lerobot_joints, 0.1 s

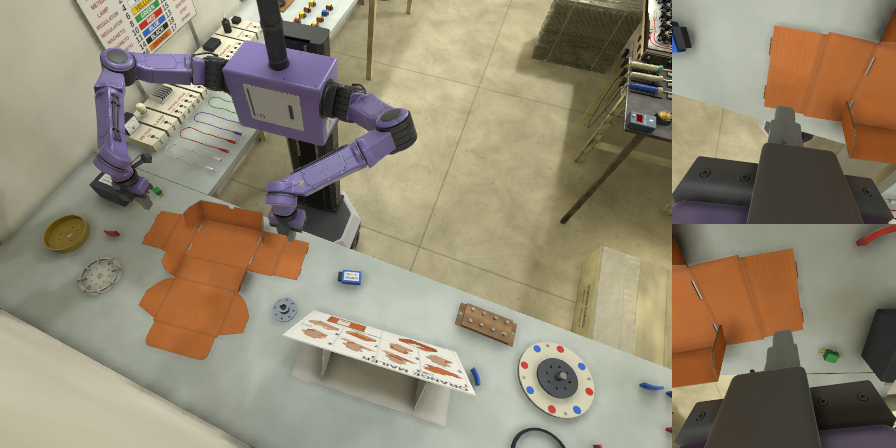R joints 125 49 50 93 -40 -92 56, 541 -285 117, 1 1 -100, 10 -100 -1, 0. L joints 128 45 52 106 -42 -88 81, 494 206 117, 2 -1 -100, 10 -100 1, 0. Torso joints 714. Base. Camera 967 559 1105, -48 -21 -85, -35 94 -3
{"right_j1.pos": 125.2, "right_j2.pos": 48.5, "right_j3.pos": 50.3, "right_j4.pos": 93.0, "right_j5.pos": -40.3, "right_j6.pos": -92.1, "right_j7.pos": 56.0, "right_grip.pos": 0, "left_j1.pos": 127.6, "left_j2.pos": 45.0, "left_j3.pos": 52.1, "left_j4.pos": 105.7, "left_j5.pos": -41.8, "left_j6.pos": -88.3, "left_j7.pos": 80.6, "left_grip.pos": 0, "t1.pos": 714.2, "forward.pos": 0.0, "left.pos": 0.0, "turn_left.pos": 0.0}

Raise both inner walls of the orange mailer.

{"right_j1.pos": 119.3, "right_j2.pos": 48.9, "right_j3.pos": 50.8, "right_j4.pos": 85.7, "right_j5.pos": -42.3, "right_j6.pos": -90.9, "right_j7.pos": 49.1, "right_grip.pos": 0, "left_j1.pos": 123.5, "left_j2.pos": 49.0, "left_j3.pos": 51.0, "left_j4.pos": 102.9, "left_j5.pos": -45.6, "left_j6.pos": -87.9, "left_j7.pos": 75.2, "left_grip.pos": 0, "t1.pos": 712.5, "forward.pos": 0.0, "left.pos": 0.0, "turn_left.pos": 0.0}
